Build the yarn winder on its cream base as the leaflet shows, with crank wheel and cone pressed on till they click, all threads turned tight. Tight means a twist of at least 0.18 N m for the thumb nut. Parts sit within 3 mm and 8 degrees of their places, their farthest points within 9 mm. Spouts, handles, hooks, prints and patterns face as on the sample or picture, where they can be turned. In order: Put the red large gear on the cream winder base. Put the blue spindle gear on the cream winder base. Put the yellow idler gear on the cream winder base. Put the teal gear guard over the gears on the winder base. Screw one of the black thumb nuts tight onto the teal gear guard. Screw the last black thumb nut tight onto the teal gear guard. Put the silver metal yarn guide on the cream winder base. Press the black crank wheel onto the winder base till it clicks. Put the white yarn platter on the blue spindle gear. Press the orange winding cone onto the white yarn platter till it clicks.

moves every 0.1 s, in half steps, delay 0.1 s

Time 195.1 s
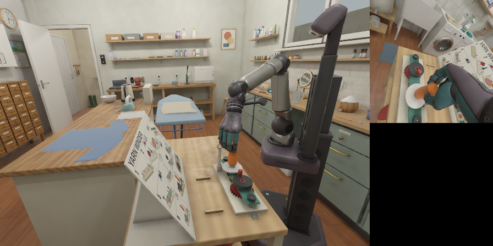C519 R542582406499600499460499408023t515527624i521565625m504565625r487559621l472561609e616509488

R501510502
R501508502
Rt500515496m501494498
Rt500517495i500490497
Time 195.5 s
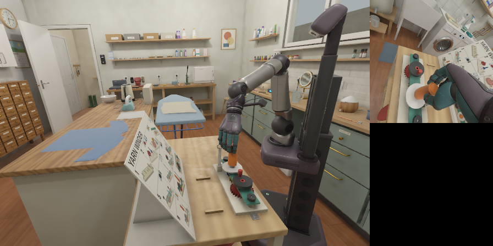C519 R542583406499600499460498408023t515527624i521565625m504565625r487559621l472561609e616509488

Rt500519494i500489497m501493497
Rt501521493i499488496m500492497
hold
Rt502524492i499486496m500491497
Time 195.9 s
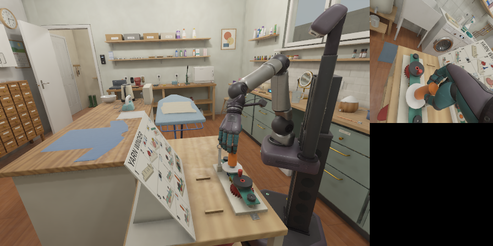C519 R542583406499600499460498408022t514528624i521565625m504566625r487559621l472561609e616509488

Rt504535485i499480493m501487495
R501506502t505538483i499478492
R501510502i499477492m501486495
R501512502
R501516502m501485494
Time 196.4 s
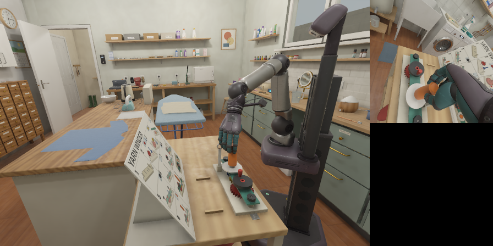C519 R542583406499600499460498408021t514529624i522565625m504566625r487559621l472561609e615509488

R503522501
R503526501
R502530503
R501534502t505538482m501487495
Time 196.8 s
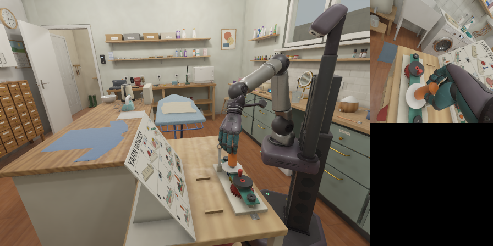C519 R542584406498600498460498408021t514529624i523565626m504566625r487559621l472561609e615509488

R501538502
R501542502
R501544502
R501544502
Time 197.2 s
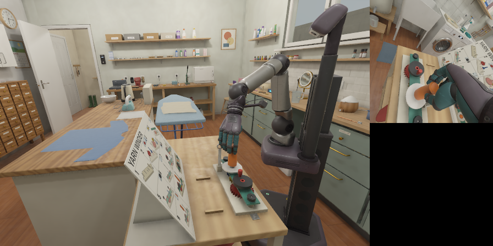C519 R542584406498600498460497408021t514529623i523565626m504566625r487559621l472561609e615509488

R501544502
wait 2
R501534502t505535485i497479492m500488496
R501524502t504531488i497482494m500489497
R501510502t504528490i498483494
R501496502t504526491i499484495m501490497
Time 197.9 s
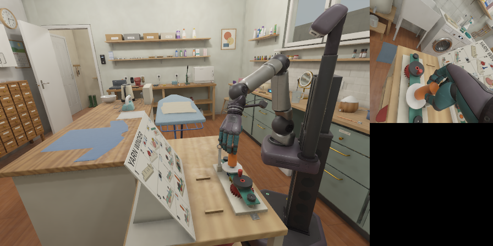C519 R542584406498600498460497408021t514529623i521565626m503566625r487559621l472561609e615509488

R501486502t504525492i499485495m501491497
R501482502t504524492
R501482502t503523493i499486496
Rt502516495i499490497m501493498
